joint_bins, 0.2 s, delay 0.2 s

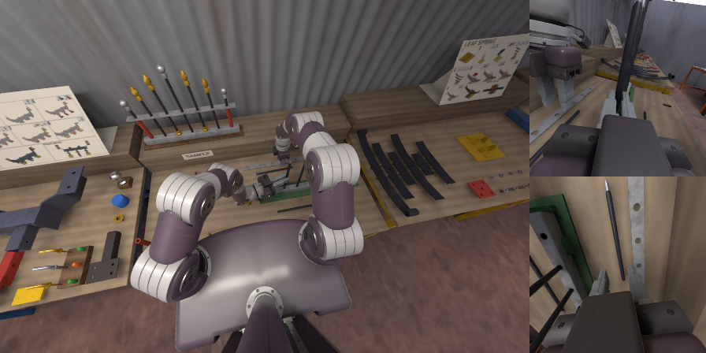R joints 1 48 46 50 0 36 -94, 518 -201 106, -1 0 -100, 100 4 -1, 35. L joints -30 60 64 51 -46 -87 3, 381 -185 166, 24 -97 0, -97 -24 -1, 11. Torso joints 768. Base. Camera 8 -14 906, 47 -9 -88, -19 -98 0

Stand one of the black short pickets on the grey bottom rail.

128 128 128 128 128 128 128 96 128 132 127 125 128 128 128 1 128 128 128 128
